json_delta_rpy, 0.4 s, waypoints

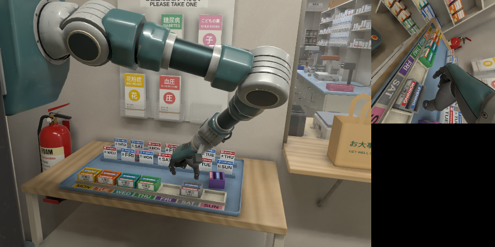R 411 -293 78, 35 -6 -94, 17 99 0, 45, tips 15 6 125, 15 88 126, 6 44 74, -10 40 66, -21 39 59. Base. Camera -476 -450 527, 94 17 -28, 19 -98 3

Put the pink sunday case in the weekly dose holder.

{"arm": {"position": {"x": 80.9, "y": 87.7, "z": 21.7}, "rotation": {"roll": 1.5, "pitch": 7.0, "yaw": -23.7}, "thumb": {"thumb_x": 0.2, "thumb_y": -0.4, "thumb_z": 0.0}, "index": {"index_x": 0.0, "index_y": 0.7, "index_z": 0.1}, "middle": {"middle_x": 0.0, "middle_y": -0.2, "middle_z": 0.9}, "ring": {"ring_x": 0.0, "ring_y": -0.4, "ring_z": 0.7}, "little": {"little_x": 0.1, "little_y": 0.0, "little_z": 0.2}}, "base": {"forward": -0.1, "left": -0.1, "turn_left": 0.0}}
